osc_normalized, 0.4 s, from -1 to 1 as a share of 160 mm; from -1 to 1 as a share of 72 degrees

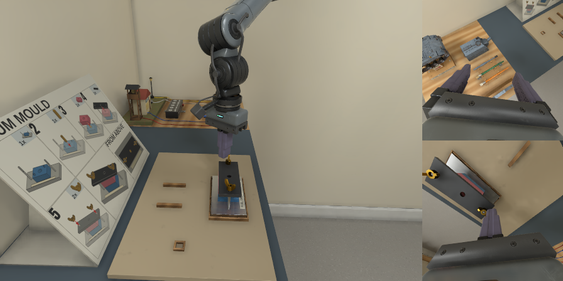R 371 -279 103, 0 0 -100, 79 -61 0, 0. L 359 389 249, 57 -35 -74, -64 -75 -14, 94. Base. Camera 396 307 432, 2 -89 -45, -100 -3 2

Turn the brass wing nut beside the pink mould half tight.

[-0.087, -0.052, 0.002, 0.000, 0.000, 0.000, 1.00, 0.000, 0.000, 0.000, 0.000, 0.000, 0.000, -1.00, 0.000, 0.000, 0.000]
